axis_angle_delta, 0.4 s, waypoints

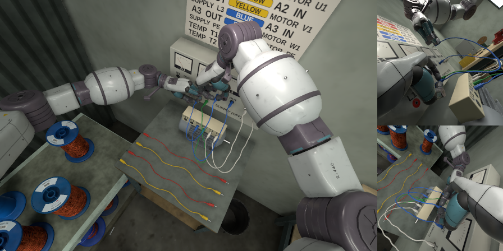R 794 -20 361, 14 -41 -90, 3 91 -41, 0, tips 24 44 133, 27 70 135, 9 55 83. L 852 70 229, 25 -74 -62, -4 63 -77, 0, tips 26 -44 134, 28 -70 136, 9 -56 79. Base. Camera 336 -116 879, 49 20 -85, 49 -87 8

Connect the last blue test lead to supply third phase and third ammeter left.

right position: 0.1 0.0 0.0; thumb: 0.0 0.2 -0.1; index: 0.0 -0.3 -0.2; middle: 0.0 0.0 0.0
left position: -0.2 0.1 0.0; rotation: -0.01 -0.80 -0.60 0.7; thumb: 0.0 0.2 0.0; index: 0.1 -0.1 0.0; middle: 0.0 0.0 0.0
base: 0.0 0.0 0.0
